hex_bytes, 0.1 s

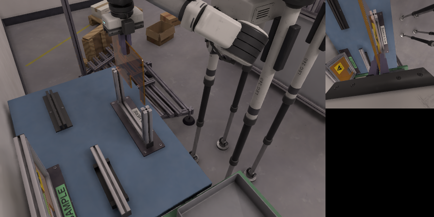R -111 454 689, 0 100 -1, 86 1 51, 5. Base. Camera 823, 1 72 69, 100 -1 0

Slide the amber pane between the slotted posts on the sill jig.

8027FF834800800800FFF800800800
